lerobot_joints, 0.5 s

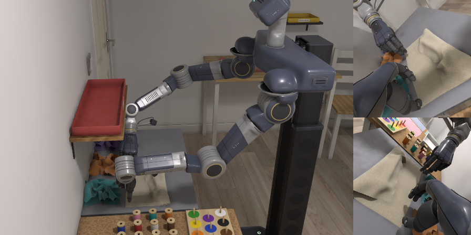R joints 23 71 -100 48 121 -54 -82, 580 -68 43, 7 1 -100, 0 100 2, 44, tips 15 18 125, 24 76 126, 7 77 125, -10 40 66, -22 39 60. L joints 0 47 12 44 31 -93 -98, 586 130 43, 7 -4 -100, 0 100 -4, 44, tips 15 -18 124, 24 -76 125, 6 -77 125, -10 -40 66, -21 -38 59. Torso joints 580. Base. Camera 508 1289 942, -8 -89 -44, -100 9 0
{"right_j1.pos": 22.5, "right_j2.pos": 71.3, "right_j3.pos": -99.5, "right_j4.pos": 48.0, "right_j5.pos": 121.0, "right_j6.pos": -54.1, "right_j7.pos": -81.6, "right_grip.pos": 46, "right_thumb_x.pos": 14.9, "right_thumb_y.pos": 17.5, "right_thumb_z.pos": 124.7, "right_index_x.pos": 23.6, "right_index_y.pos": 76.4, "right_index_z.pos": 125.5, "right_middle_x.pos": 6.7, "right_middle_y.pos": 76.5, "right_middle_z.pos": 125.2, "right_ring_x.pos": -9.9, "right_ring_y.pos": 40.0, "right_ring_z.pos": 66.0, "right_little_x.pos": -21.6, "right_little_y.pos": 39.3, "right_little_z.pos": 59.9, "left_j1.pos": 0.0, "left_j2.pos": 47.4, "left_j3.pos": 11.8, "left_j4.pos": 44.3, "left_j5.pos": 30.8, "left_j6.pos": -92.8, "left_j7.pos": -97.9, "left_grip.pos": 46, "left_thumb_x.pos": 15.0, "left_thumb_y.pos": -17.5, "left_thumb_z.pos": 124.4, "left_index_x.pos": 23.6, "left_index_y.pos": -76.1, "left_index_z.pos": 125.2, "left_middle_x.pos": 6.3, "left_middle_y.pos": -76.6, "left_middle_z.pos": 125.2, "left_ring_x.pos": -10.0, "left_ring_y.pos": -39.8, "left_ring_z.pos": 66.3, "left_little_x.pos": -21.2, "left_little_y.pos": -38.5, "left_little_z.pos": 59.3, "t1.pos": 579.7, "forward.pos": 0.0, "left.pos": 0.0, "turn_left.pos": 0.0}

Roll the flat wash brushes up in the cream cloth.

{"right_j1.pos": 19.5, "right_j2.pos": 69.1, "right_j3.pos": -97.8, "right_j4.pos": 41.3, "right_j5.pos": 121.6, "right_j6.pos": -54.9, "right_j7.pos": -84.2, "right_grip.pos": 51, "right_thumb_x.pos": 14.9, "right_thumb_y.pos": 14.9, "right_thumb_z.pos": 124.7, "right_index_x.pos": 23.6, "right_index_y.pos": 78.2, "right_index_z.pos": 125.5, "right_middle_x.pos": 6.7, "right_middle_y.pos": 79.3, "right_middle_z.pos": 125.3, "right_ring_x.pos": -9.9, "right_ring_y.pos": 39.9, "right_ring_z.pos": 66.0, "right_little_x.pos": -21.4, "right_little_y.pos": 39.3, "right_little_z.pos": 60.0, "left_j1.pos": 0.3, "left_j2.pos": 51.9, "left_j3.pos": 11.1, "left_j4.pos": 33.2, "left_j5.pos": 30.5, "left_j6.pos": -88.4, "left_j7.pos": -101.4, "left_grip.pos": 52, "left_thumb_x.pos": 14.9, "left_thumb_y.pos": -13.9, "left_thumb_z.pos": 124.4, "left_index_x.pos": 23.6, "left_index_y.pos": -79.5, "left_index_z.pos": 125.2, "left_middle_x.pos": 6.3, "left_middle_y.pos": -79.3, "left_middle_z.pos": 125.2, "left_ring_x.pos": -10.0, "left_ring_y.pos": -39.9, "left_ring_z.pos": 66.3, "left_little_x.pos": -21.2, "left_little_y.pos": -38.9, "left_little_z.pos": 59.1, "t1.pos": 579.7, "forward.pos": 0.0, "left.pos": 0.0, "turn_left.pos": 0.0}
